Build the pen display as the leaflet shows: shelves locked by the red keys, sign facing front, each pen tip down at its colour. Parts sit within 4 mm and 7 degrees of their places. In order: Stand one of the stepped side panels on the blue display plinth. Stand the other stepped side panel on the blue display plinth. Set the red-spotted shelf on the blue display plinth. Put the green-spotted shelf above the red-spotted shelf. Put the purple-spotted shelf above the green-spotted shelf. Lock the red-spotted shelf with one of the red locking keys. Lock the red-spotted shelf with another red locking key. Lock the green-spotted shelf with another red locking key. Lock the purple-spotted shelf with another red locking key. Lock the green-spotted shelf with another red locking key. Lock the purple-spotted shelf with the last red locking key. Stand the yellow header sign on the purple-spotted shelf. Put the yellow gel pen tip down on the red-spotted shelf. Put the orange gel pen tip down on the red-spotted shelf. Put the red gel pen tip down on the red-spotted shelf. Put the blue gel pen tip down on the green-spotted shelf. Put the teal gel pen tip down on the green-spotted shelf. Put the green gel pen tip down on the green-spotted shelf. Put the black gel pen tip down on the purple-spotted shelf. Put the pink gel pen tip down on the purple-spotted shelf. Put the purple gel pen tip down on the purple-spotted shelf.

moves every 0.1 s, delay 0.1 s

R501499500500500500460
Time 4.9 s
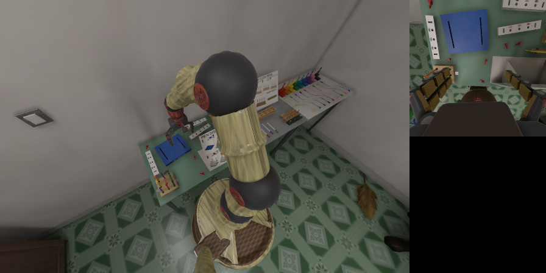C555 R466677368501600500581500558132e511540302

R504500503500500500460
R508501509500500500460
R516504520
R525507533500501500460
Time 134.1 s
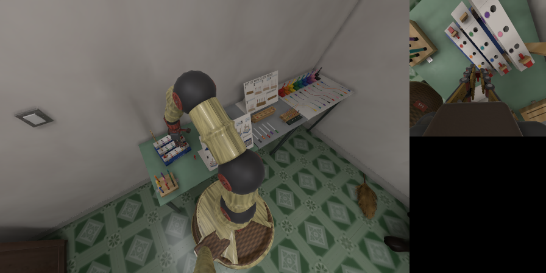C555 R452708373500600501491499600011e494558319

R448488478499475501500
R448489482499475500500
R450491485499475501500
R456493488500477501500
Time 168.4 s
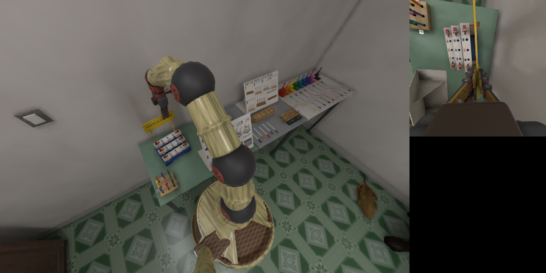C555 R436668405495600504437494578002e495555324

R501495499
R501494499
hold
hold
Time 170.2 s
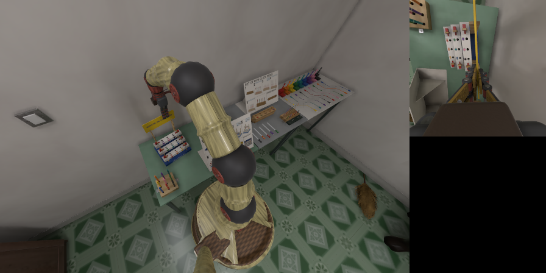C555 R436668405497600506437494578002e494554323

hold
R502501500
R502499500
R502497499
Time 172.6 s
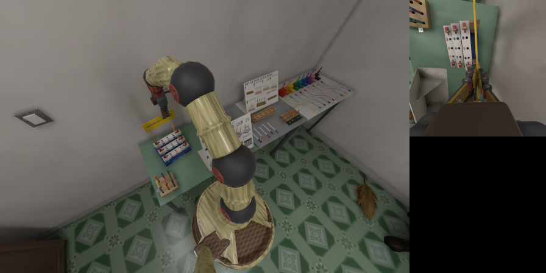C555 R437667405498600506438494578002e495554323

R503500498
R503500498
R503500498501499499500
hold
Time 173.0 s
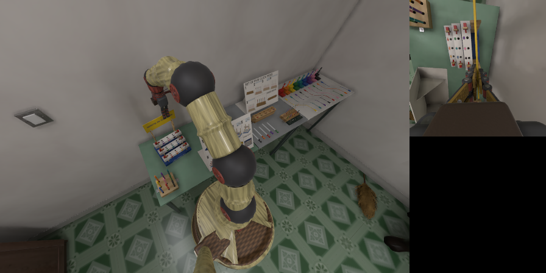C555 R437667405498600506437494577002e495554323

hold
R500498500
R500498500500499500500
R500498501
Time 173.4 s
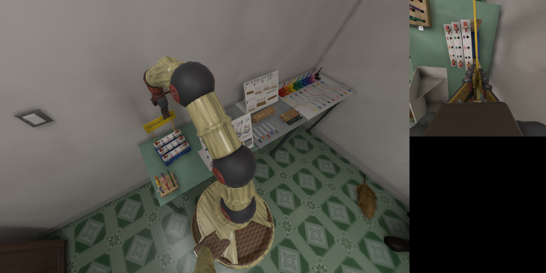C555 R437668405499600507436494577002e495554323

R501499501
R502499501499500501500
hold
R502500500
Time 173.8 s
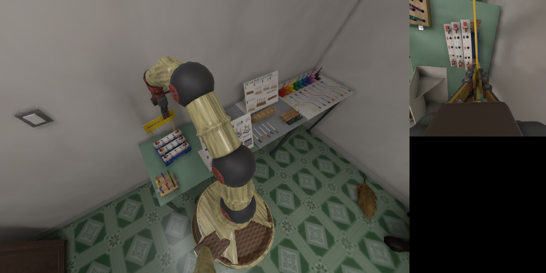C555 R437668405499600506436495577002e495554323

R502501499500501501500
hold
R503501499499501501500
R503501499499502501500
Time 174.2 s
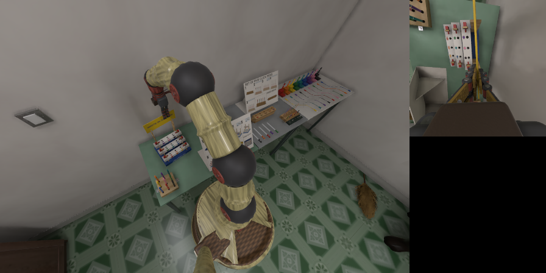C555 R437668405498600506436494577002e495554323

R503501498
hold
R502501497499501500500
R502501498499502500500
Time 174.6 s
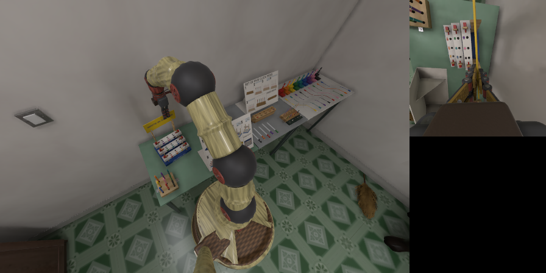C555 R437668405498600506438494578002e495554323

R503501498
hold
R502498500499501500500
R500498501497500499500
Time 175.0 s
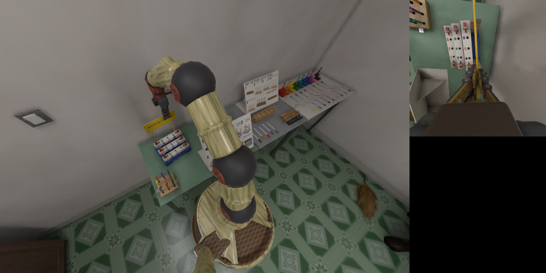C555 R438668404498600505439495579002e495554323

R499500502496499498500
R498501503495499497500
R499503502
R500503501
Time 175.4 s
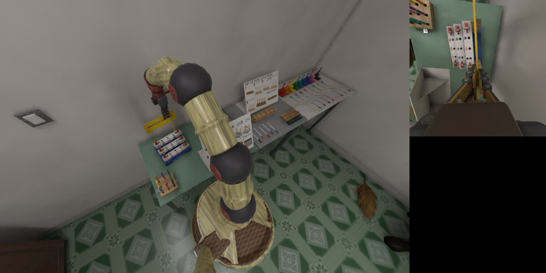C555 R437669405501600499438502578002e493558327

R502504500
R502503500
R502504500
R501504500
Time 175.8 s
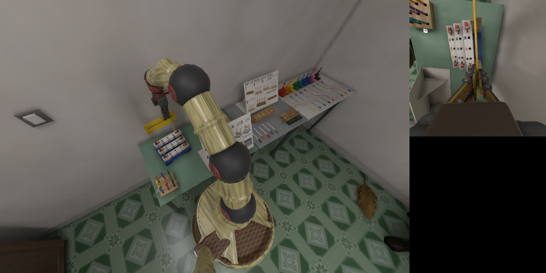C555 R437671406501600499438501578002e492558328

R501505500
R501504499
R501504499
R501504499
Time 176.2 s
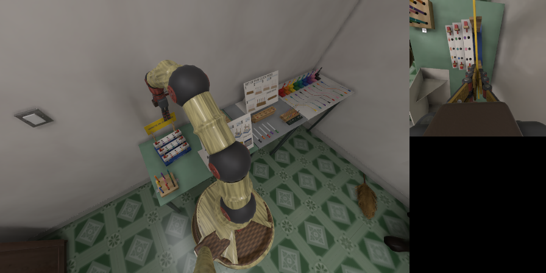C555 R437674405501600499438501578002e492559328

R502504500500500500500
R502503500
hold
hold
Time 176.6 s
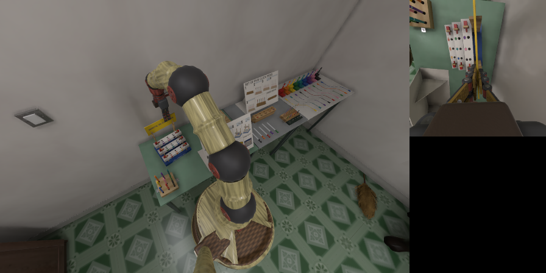C555 R437675406501600500438501578002e491560329

R501501499
R500501498
R499501498
R499501497
R499501497
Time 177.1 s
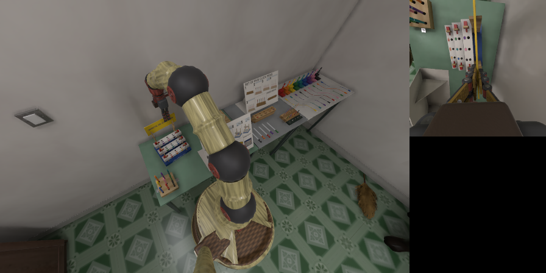C555 R436675406501600499438501578002e491560329

R498501497
R498501497
R498501496
R498501497
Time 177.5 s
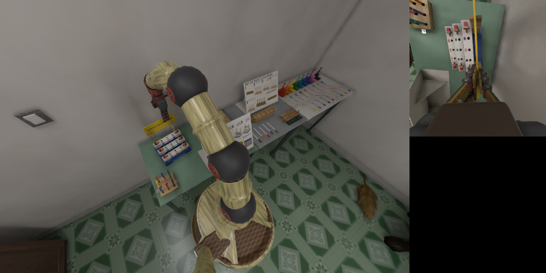C555 R435675405501600499438501578002e490560328

R499501497
hold
R502498499
R503497501
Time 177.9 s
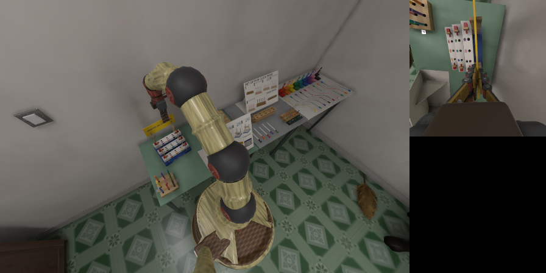C555 R435676404502600500438501578002e490560328

R504497502
R505498502
R505499502
hold
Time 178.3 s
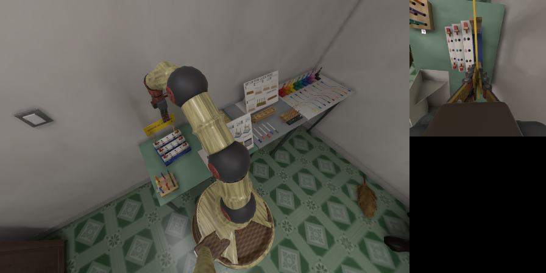C555 R436676405501600499438501578002e491560328

R502498501
hold
hold
hold
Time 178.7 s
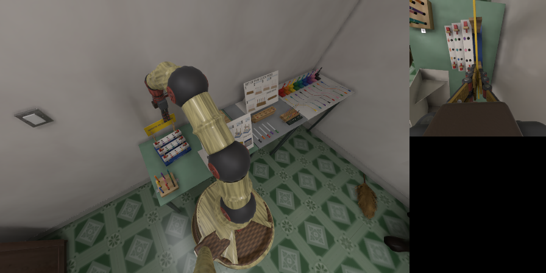C555 R436676405501600499438501578002e491560329

hold
R502500499
R502501499
R502503499
R501504500
R501504500
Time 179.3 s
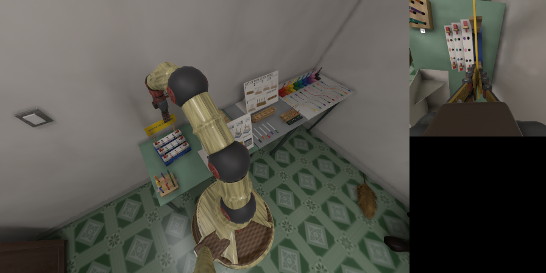C555 R436677405501600499438501578002e491560329

R501503500
R501502499
hold
hold
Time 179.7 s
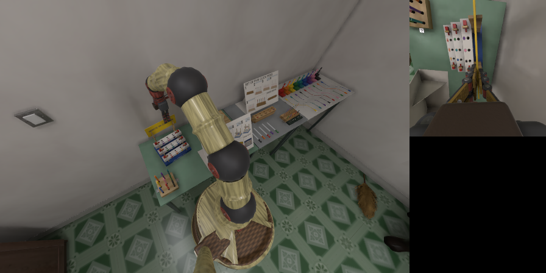C555 R436679405501600500438501578002e490561329

R502500500500500500514
hold
hold
hold
hold
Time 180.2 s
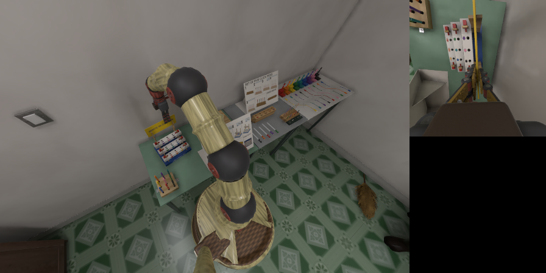C555 R436679405501600499438501578012e490561329

hold
hold
hold
hold
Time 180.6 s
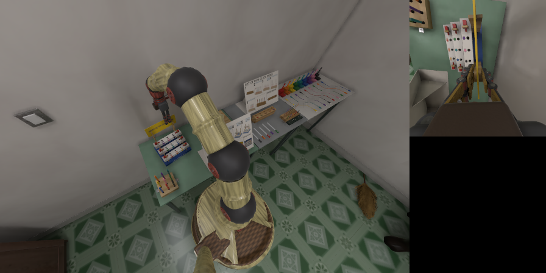C555 R436679405501600500438501578020e490561329

hold
R501492499
R501484499
R501470499
R502462497
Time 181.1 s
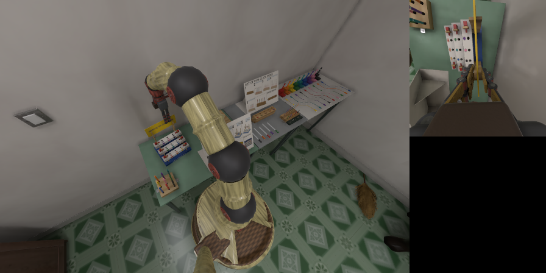C555 R436674405501600500438501578020e492559327

R501464490
R500475480
R499494466
R498508456
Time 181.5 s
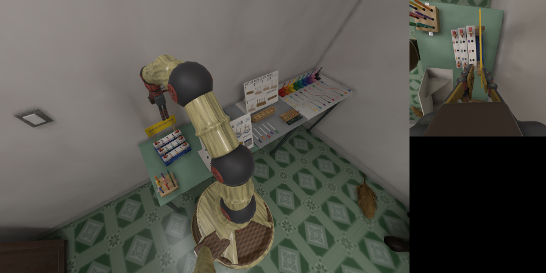C555 R436664398501600500438501578020e494553321

R497517449499501500500
R497519448
R498520447500501501500
R498521447500501501500
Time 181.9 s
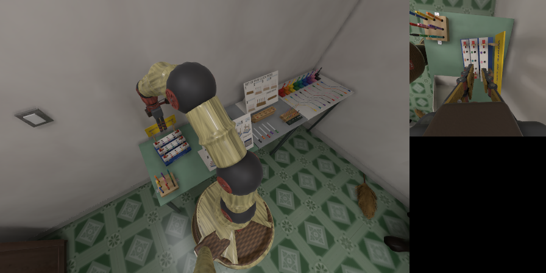C555 R434672377501600500438501579020e496549311

R498521447
R498521447499501500500
R498521447499501500500
R498521447
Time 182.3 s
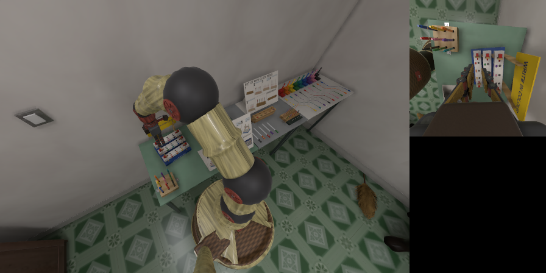C555 R433681356501600500440500580020e496547302

R498520447499501501500
R498521446
R497520447499501501500
R497521447499501500500
